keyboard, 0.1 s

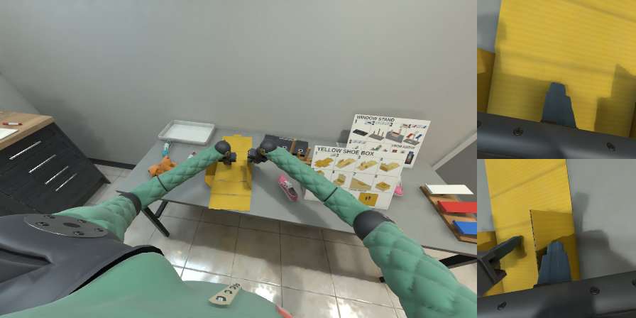R 78 704 692, -34 84 41, 93 37 2, 0. L -57 760 722, 13 92 37, 99 -10 -11, 0. Base. Head 21 45. Camera 1577, 0 71 71, 100 0 0

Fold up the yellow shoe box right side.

R> d16 f2 s16 l1
